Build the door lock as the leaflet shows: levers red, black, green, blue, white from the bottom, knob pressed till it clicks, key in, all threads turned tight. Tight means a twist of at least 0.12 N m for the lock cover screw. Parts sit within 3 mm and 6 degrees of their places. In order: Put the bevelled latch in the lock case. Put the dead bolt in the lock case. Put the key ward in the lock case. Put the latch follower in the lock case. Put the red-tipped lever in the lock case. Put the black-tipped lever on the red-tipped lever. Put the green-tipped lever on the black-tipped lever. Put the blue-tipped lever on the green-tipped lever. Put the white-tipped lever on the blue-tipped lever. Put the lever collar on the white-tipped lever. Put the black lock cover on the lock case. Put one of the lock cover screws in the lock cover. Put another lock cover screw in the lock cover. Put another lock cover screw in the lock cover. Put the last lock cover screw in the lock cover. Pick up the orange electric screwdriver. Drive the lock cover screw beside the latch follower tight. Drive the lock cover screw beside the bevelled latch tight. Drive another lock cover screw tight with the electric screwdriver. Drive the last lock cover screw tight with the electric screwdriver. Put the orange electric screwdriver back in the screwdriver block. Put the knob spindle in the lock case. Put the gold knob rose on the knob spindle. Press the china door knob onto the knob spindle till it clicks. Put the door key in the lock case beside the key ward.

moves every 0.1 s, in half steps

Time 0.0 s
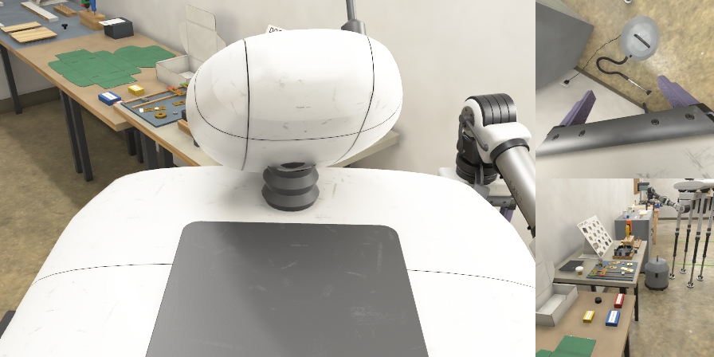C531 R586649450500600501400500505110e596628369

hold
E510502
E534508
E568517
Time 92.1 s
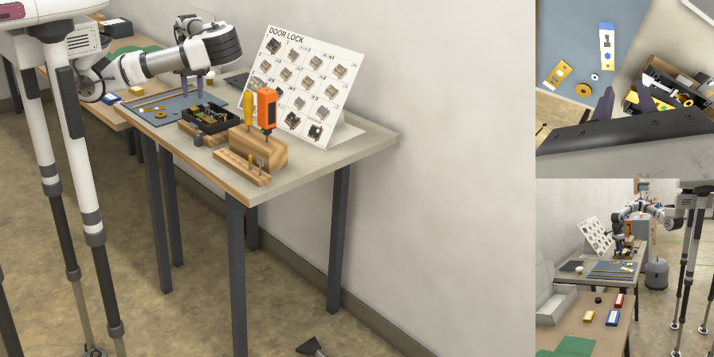C531 R440682692500600500597500475038e473612605

R464544566501560498500e502512588
R476556540500532500500
R488552519500512500500
R497534508502504501500
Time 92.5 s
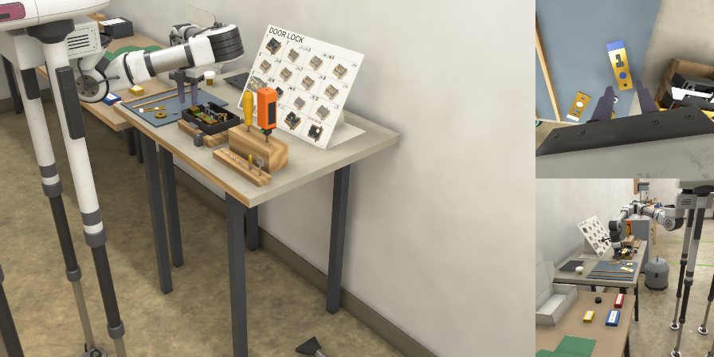C531 R435692700500600499589499454038e473615620

R500516500
hold
hold
R500500500
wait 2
R500514500
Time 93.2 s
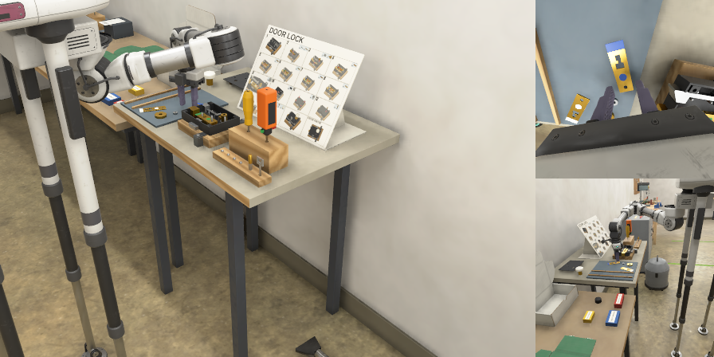C531 R435693700500600500589500454038e473616619

R500526500
R500526500
R500518500
hold
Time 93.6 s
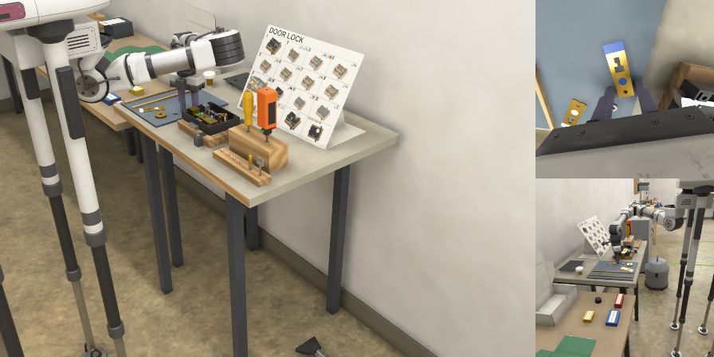C531 R435698700500600500589500454038e474619620

R500504500
hold
R500500500500500500462
hold
hold
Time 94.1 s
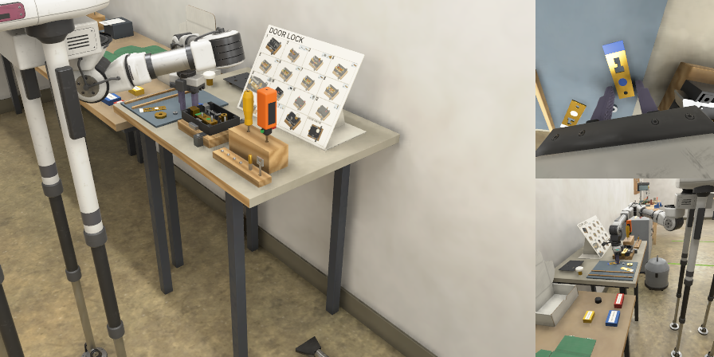C531 R435698700500600500589500454038e474619620

hold
hold
hold
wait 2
R500482500
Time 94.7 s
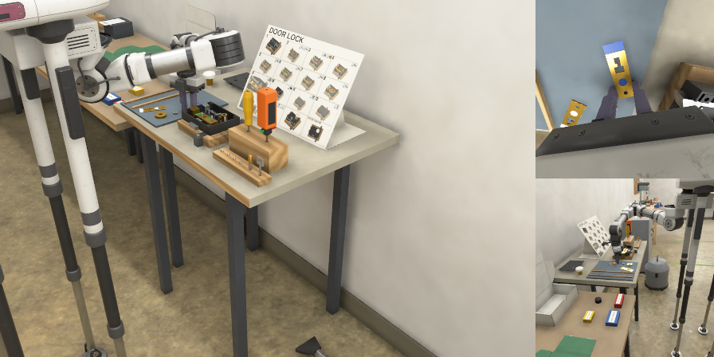C531 R435698700500600500589500454027e474619620

R501460498
R505426491
R513406477500494500500
R527414453500464500500
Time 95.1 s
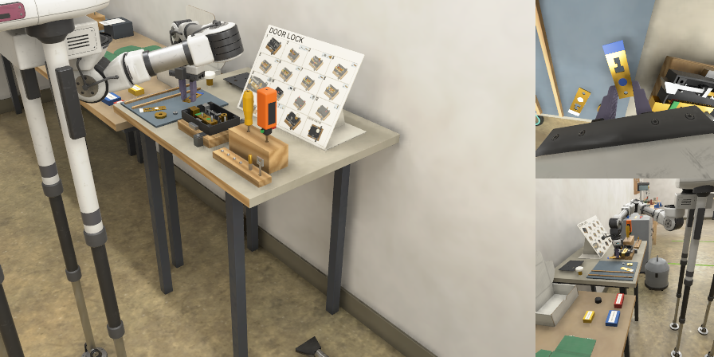C531 R437685698500600501590500456027e473612615

R540442430500430500500
R554468408499410502500
R562482394499404502500
R565488388500406500500
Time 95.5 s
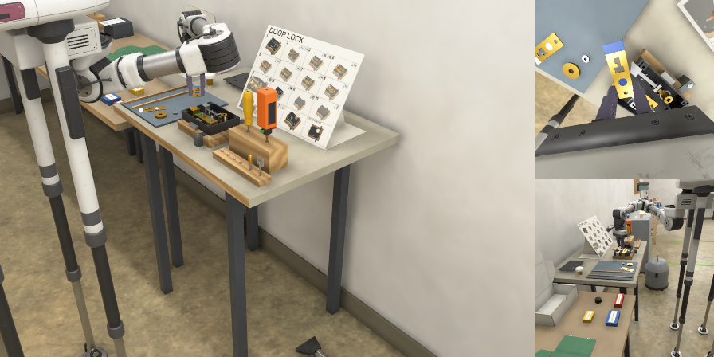C531 R447676680500600500599500512027e471613592

R561496393500412500500
R547514417500428500500
R532532446500450500500
R515538474498474499500e494536472
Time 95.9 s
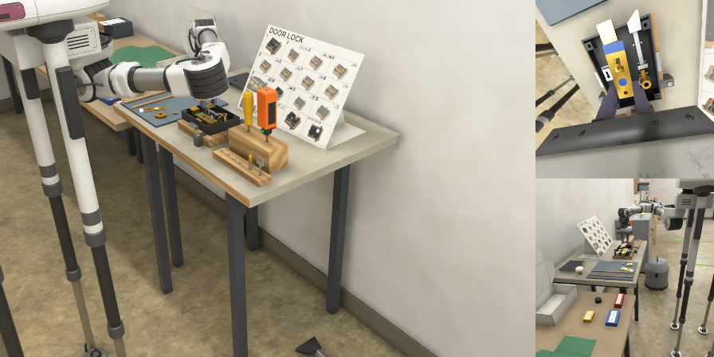C531 R457678662500600501581500559027e465621571

R505530491498490499500e501524493
R500516500e503512500
Re500498503
hold
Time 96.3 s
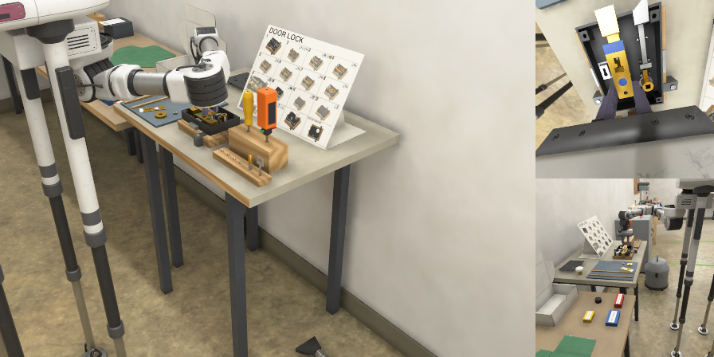C531 R458682661500600500578500562027e465624570

hold
hold
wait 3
R498502499
R498506499
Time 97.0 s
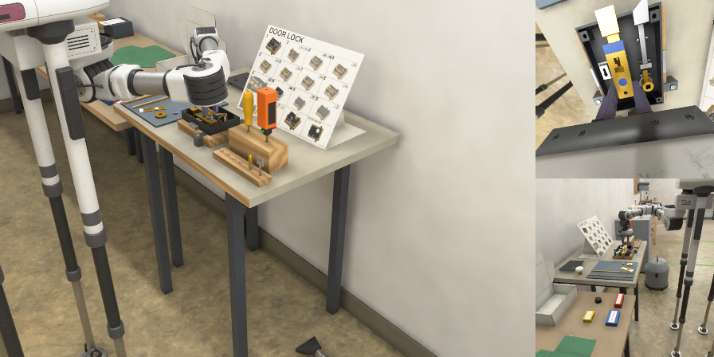C531 R458683660500600500578500562027e465624570

R500510500
R500514500
R500516500
R500518500
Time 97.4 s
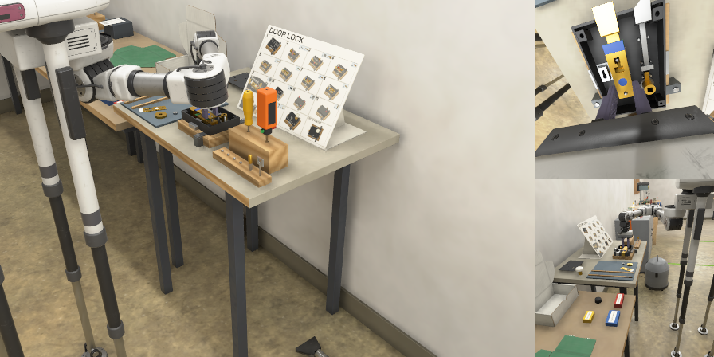C531 R458686660500600500578500562027e466625570

R500518500
R500514500
R500510500
hold
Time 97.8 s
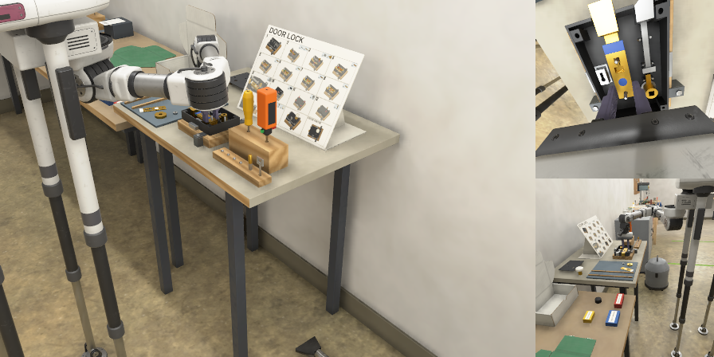C531 R458689660501600500578500562027e466627570

hold
hold
R500500500502500501510
R500500500500500500506
hold
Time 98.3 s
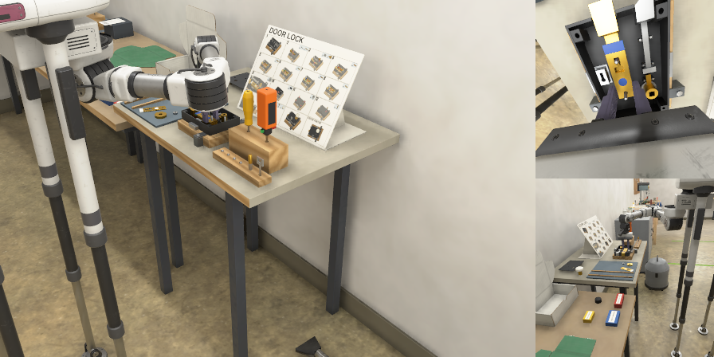C531 R458689660500600500578500562027e466627570

hold
hold
hold
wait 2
R500484500
